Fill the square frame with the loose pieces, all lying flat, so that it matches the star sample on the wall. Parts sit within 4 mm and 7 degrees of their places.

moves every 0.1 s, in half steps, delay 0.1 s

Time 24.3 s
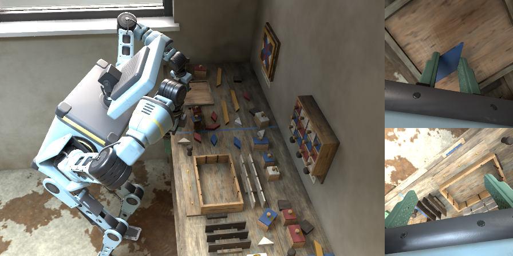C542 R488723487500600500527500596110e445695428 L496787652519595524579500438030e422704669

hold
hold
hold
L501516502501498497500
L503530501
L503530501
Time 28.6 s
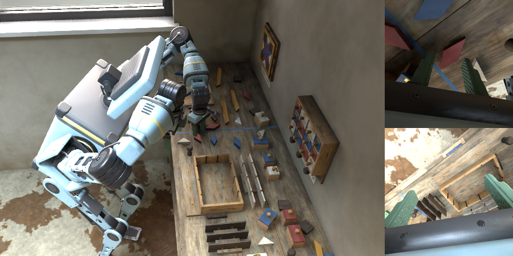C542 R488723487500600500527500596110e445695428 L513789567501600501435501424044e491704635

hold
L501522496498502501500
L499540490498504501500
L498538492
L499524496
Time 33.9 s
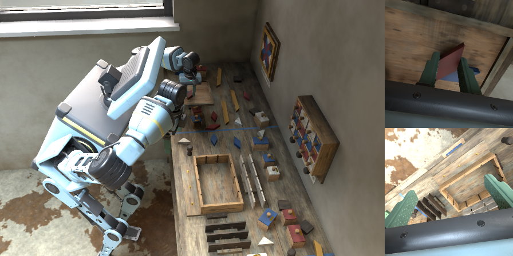C542 R488723487500600500527500596110e445696428 L502792643500600500401500488030e435755678

L501510502
L500506500
hold
hold
L500500500500500500510
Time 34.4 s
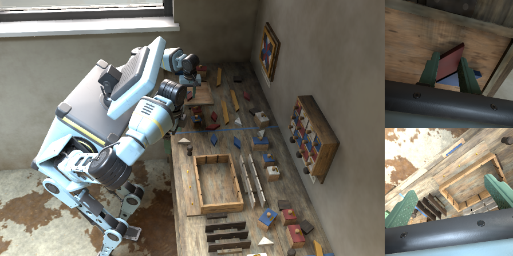C542 R488723487500600500527500596110e445696428 L502794644500600500401500488030e435756678

L500500500500500500506
hold
hold
hold
hold
L500468500
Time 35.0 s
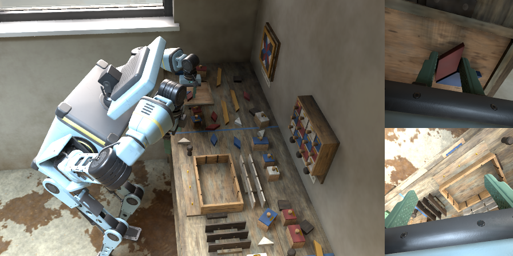C542 R488723487500600500527500596110e445696428 L502794644500600500401500488036e435756678

L500434500500496500508
L504408492500484500500
L512400477500468500500
L528422449500452500500
L540452422501444502500
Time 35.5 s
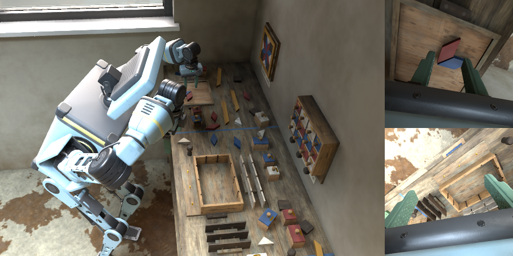C542 R488723487500600500527500596110e445696428 L504774640501600500404501472044e442752678

L547478405501440502500
L550492400500438500500
L551500399500438500500
L551502399500438500500
L551502399499438498500
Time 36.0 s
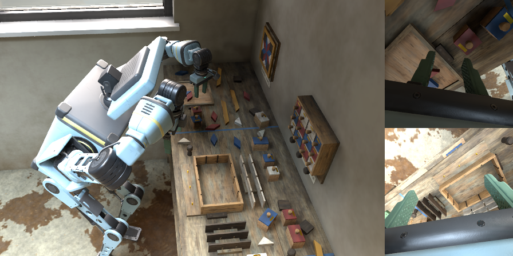C542 R488723487500600500527500596110e445696428 L517770614500600501433501425044e464737671

L551504399499438498500e581458440
L548516402499438498500e578468435
L546532409499440498500e568482438
L533558435499446498500
L520576464497456499500
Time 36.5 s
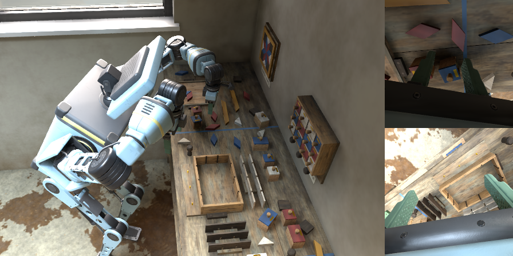C542 R488723486500600500527500596110e445695428 L529775589500600501483501401044e486726655

L506574487497474499500
L501558497
L500532500
L500510500500500500500
L501500502
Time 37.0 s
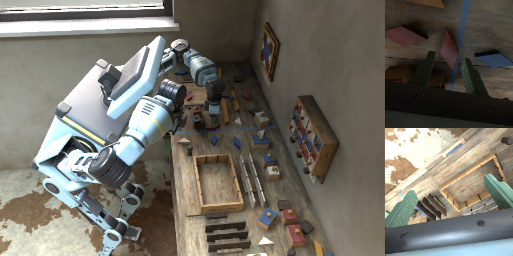C542 R488723487500600500527500596110e445695428 L531789585500600501499501400044e490729651

hold
hold
hold
L497520499
L497538499500502500500
L499536498
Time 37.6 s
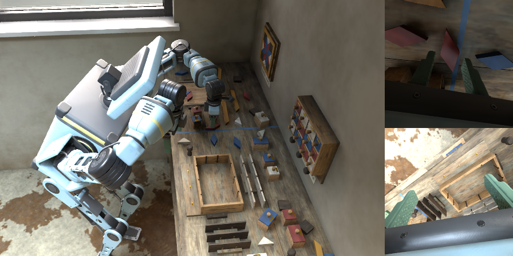C542 R488723487500600500527500596110e445695428 L530792586500600501499501400044e490730651

L500524500
L500514500
hold
hold
L500500500500500500481
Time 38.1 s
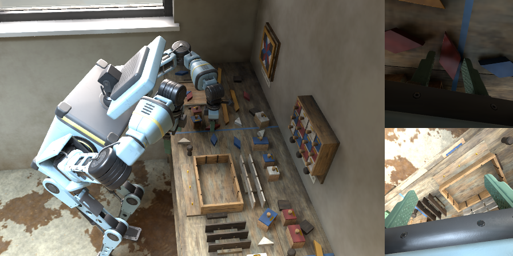C542 R488723487500600500527500596110e445695428 L530797586500600501499501400044e490731651

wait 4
L500500500500500500491
hold
hold
L500468500e497496503
L500432500e493484504
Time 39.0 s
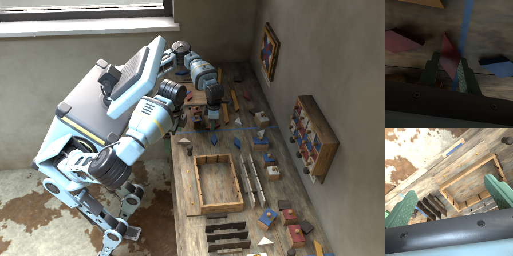C542 R488723487500600500527500596110e445695428 L530797586500600501499501400030e490731651

L500410500e494472500
L499404503500504500500e492470501
L490408520500510500500e481476512
L478424543500516500500
L465448568500520500500
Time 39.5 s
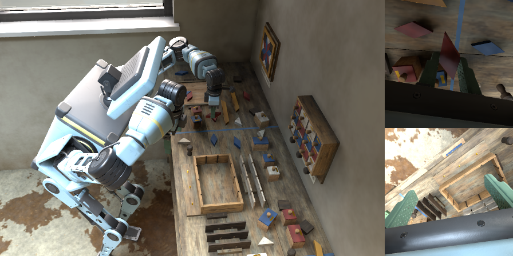C542 R488723486500600500527500596110e445695428 L530775587501600501495501400030e488726653

L458474583501520502500
L455492588501520502500
L455500588501520502500
L454502591501520502500
L454500591500520500500
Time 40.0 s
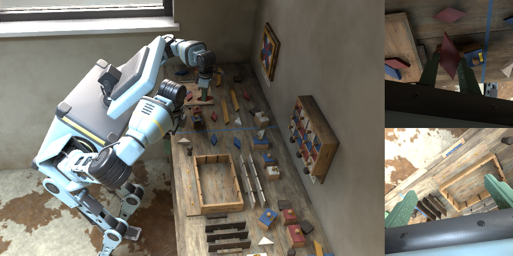C542 R488723487500600500527500596110e445695428 L519767609501600500477500403030e471731667

L454500591500520500500
L455502588502520499500
L460502578503516501500
L468500563501514502500e450528514
L471500560500514500500e445510513
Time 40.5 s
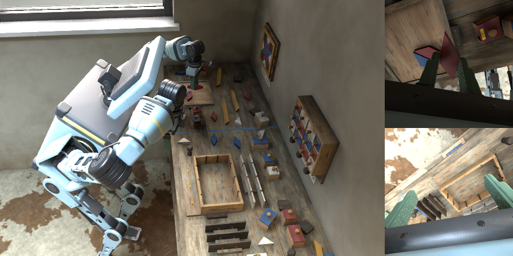C542 R488723487500600500527500596110e445695428 L507767632501600500460501408030e452745676

Re498498501 L466502570502514499500e428500513
L458506583502516499500e420502511
L456518586500520500500e416512506
L460536578500520500500e423516502
L475560552502516499500
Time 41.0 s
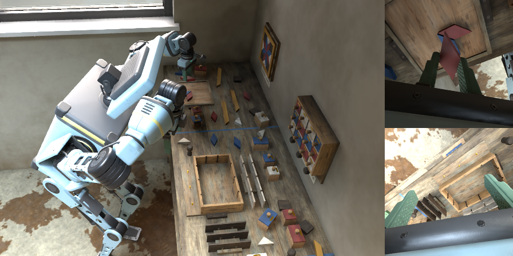C542 R488723487500600500527500596110e445695428 L497769652501600500446500416030e432748679

L488578527502514499500
L496576508500508500500
L498562501
L500534500
L500512500
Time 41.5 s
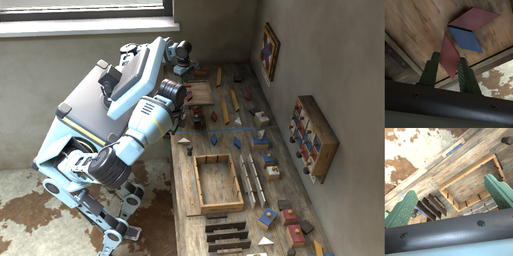C542 R488723487500600500527500596110e445695428 L494787660500600500438501421030e421752678

hold
hold
L501506497
L501512497
L501518497
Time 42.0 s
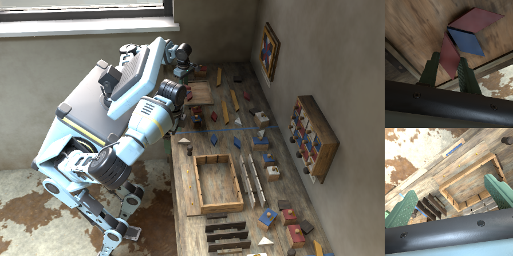C542 R488723487500600500527500596110e445695428 L494790659501600500439501421030e420752678

L501522497
L499520498
L501516497
L501510497
L501504497
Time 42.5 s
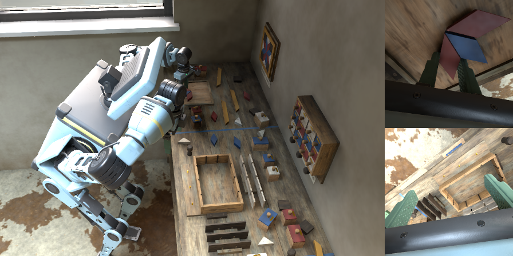C542 R488723487500600500527500596110e445695428 L494794659501600500439501421030e419752678

L499502498
hold
hold
L500502500500500500510
L500502500500500500506
hold
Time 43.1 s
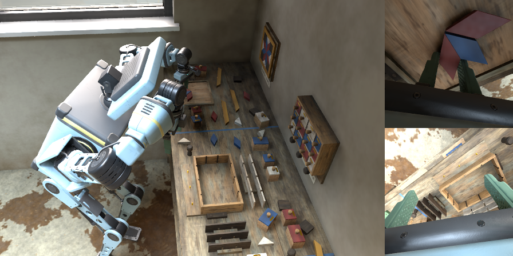C542 R488723487500600500527500596110e445695428 L494795659501600501438501421037e419752678

hold
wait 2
L500466500
L501428497500500500508e518488503
L503402489500494500500
L506398473501488502500
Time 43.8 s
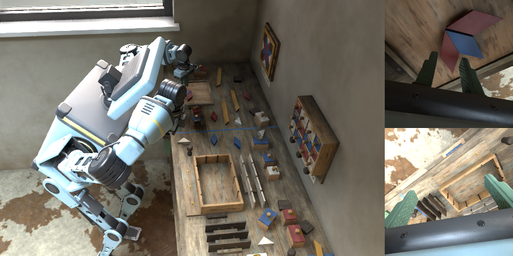C542 R488723487500600500527500596110e445695428 L494787658501600501438501421038e421752678

L515422436501482502500
L522454400500478500500
L524482381500476500500
L523494377498476501500
L523500375498476501500
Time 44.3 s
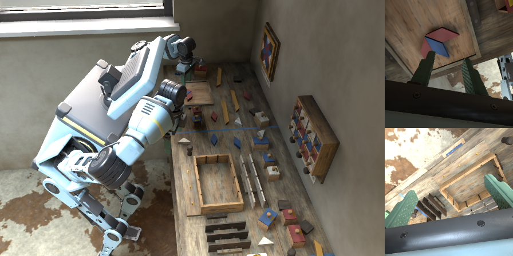C542 R488723487500600500527500596110e445695428 L498770639501600501453501412044e439747679

L522502373498476501500
L520502374500476500500
L518500372500476500500
L514500374498476501500
L509500373498476501500
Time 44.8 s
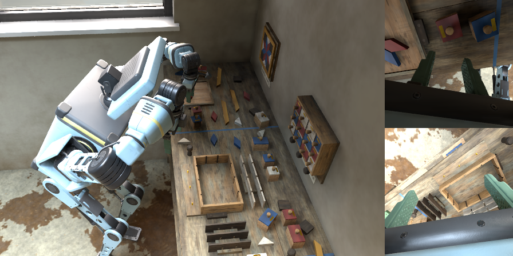C542 R488723487500600500527500596110e445695428 L503770605500600501473501404044e467737670

L499500374498476501500
L487502374498476501500e589464412
L472512381497476499500e579476412
L461526393497478499500e566482411
L468556426500480500500e547502437
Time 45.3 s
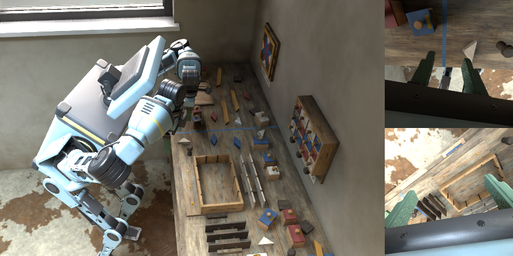C542 R488723487500600500527500596110e445695428 L501771571500600501495501400044e493727647

L481580460500482500500e529522465
L491578486e515532487
L497558497e506526500
L500532500e502520506
L501510502e499510504
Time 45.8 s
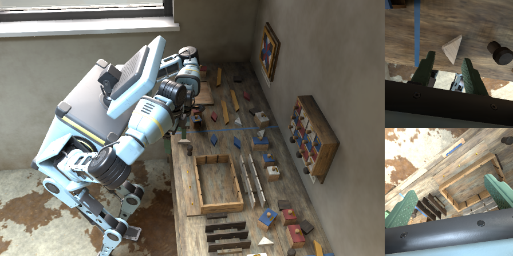C542 R488723487500600500527500596110e445695428 L495788561500600501507501400044e500731638

Le499500503
L500500500
hold
hold
hold
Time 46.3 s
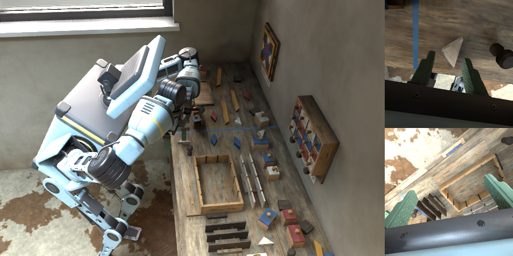C542 R488723487500600500527500596110e445695428 L495789561500600501507501400044e500732638

L502516499
L503534497e503508497
L504534499500498500500e502502499
L502522499e500494500
L500512500e500494500
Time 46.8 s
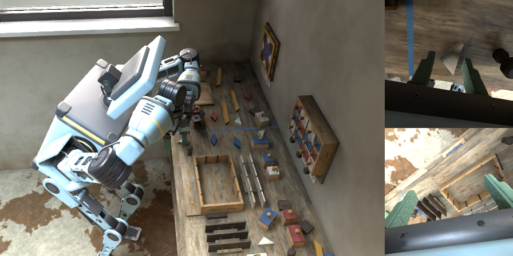C542 R488723487500600500527500596110e445695428 L496795560500600500507500400044e501733637

L500506500
hold
L500502500
L500500500500500500480
hold
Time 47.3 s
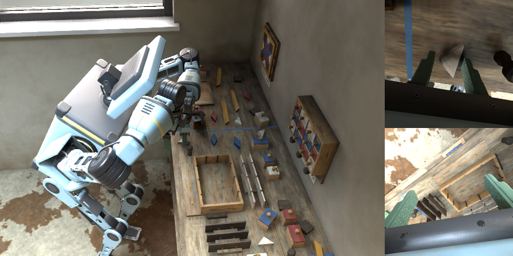C542 R488723487500600500527500596110e445695428 L496796560500600500508500400044e501733637

hold
L500500500
hold
L500500500500500500492
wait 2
L500466500
L500430500
L500406500500504500500e489460506
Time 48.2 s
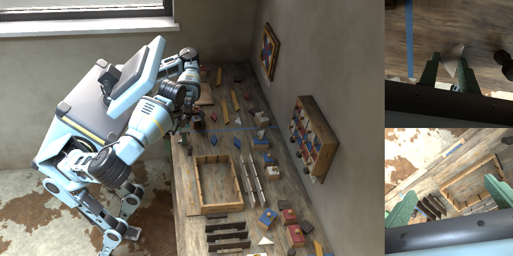C542 R488723487500600500527500596110e445695428 L496794560500600500507500400030e500731637

L501402504499510498500
L511412520501522497500
L522426541501532496500
L529454564501536496500e461506555
L532480580502536493500e455524563
